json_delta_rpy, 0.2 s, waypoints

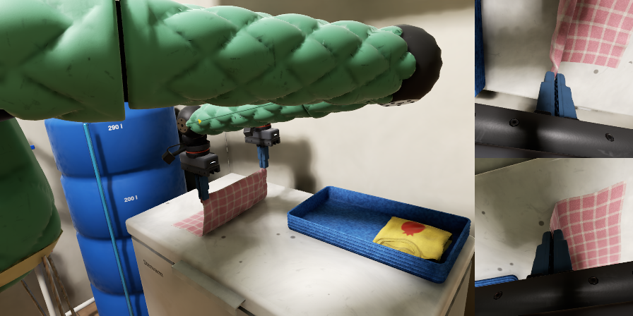R 562 35 135, 0 1 -100, 0 100 1, 2. L 824 34 144, 0 0 -100, 0 100 0, 2. Base. Camera 53 -635 504, 66 68 -31, 69 -72 -10

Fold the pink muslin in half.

{"right": {"position": {"x": 0.1, "y": -13.2, "z": -12.2}, "rotation": {"roll": -0.1, "pitch": 0.0, "yaw": 0.0}, "grip": 0.05}, "left": {"position": {"x": 0.3, "y": -12.1, "z": -11.6}, "rotation": {"roll": -0.1, "pitch": -0.2, "yaw": 0.0}, "grip": 0.04}, "base": {"forward": 0.0, "left": -0.1, "turn_left": 0.0}}
